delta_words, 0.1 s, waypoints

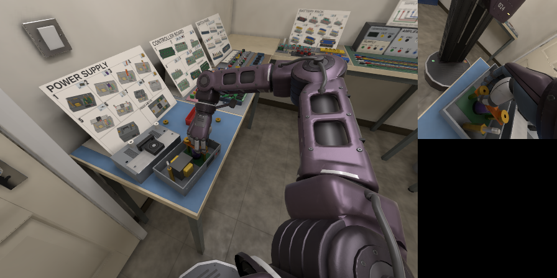R -18 399 350, 0 100 0, -34 0 -94, 18, tips 13 23 105, 21 53 106, 5 54 106, -8 34 55, -18 32 50. Base. Head -31 46. Camera 482, 0 72 70, 100 0 0

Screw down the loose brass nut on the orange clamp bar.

R right 1 away 1 cw 19 close 16t501516495i498492497m500494497r500500497l501500498 B500500500 E503500
